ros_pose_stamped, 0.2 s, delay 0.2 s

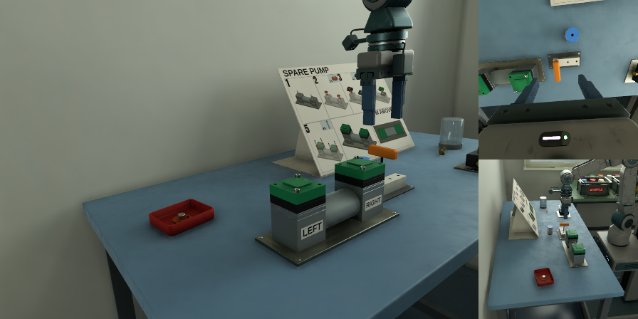R 440 -25 166, -1 -1 -100, 2 -100 1, 80. Base. Camera 44 563 275, 82 -51 -26, -55 -83 -6
pose: {position: {x: 0.4401, y: -0.0254, z: 0.1662}, orientation: {x: 1.000, y: 0.008, z: -0.003, w: 0.004}}
gripper: {position: 0.0800}
base: {forward: 0.0000, left: 0.0000, turn_left: 0.000}

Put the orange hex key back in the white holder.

pose: {position: {x: 0.4402, y: -0.0253, z: 0.1752}, orientation: {x: 1.000, y: 0.009, z: -0.005, w: 0.003}}
